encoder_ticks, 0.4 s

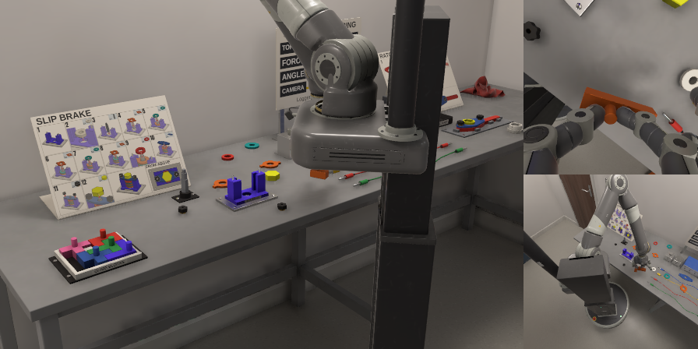R joints 34 50 -48 135 75 39 -68, 131 -367 916, 0 -5 -100, -6 -100 5, 10, tips 0 -18 175, 30 97 175, 0 15 178, -30 98 175. Torso joints 896. Base. Camera 34 1389 1582, 14 -92 -38, -99 -15 -1
2429,2612,1506,3587,2904,2487,1273,10,0,-18,175,30,97,175,0,15,178,-30,98,175,896,0,0,2048

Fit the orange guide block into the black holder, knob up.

2222,2513,1446,3634,2771,2466,1447,0,0,-13,173,30,95,176,0,8,175,-30,98,175,896,0,0,2048
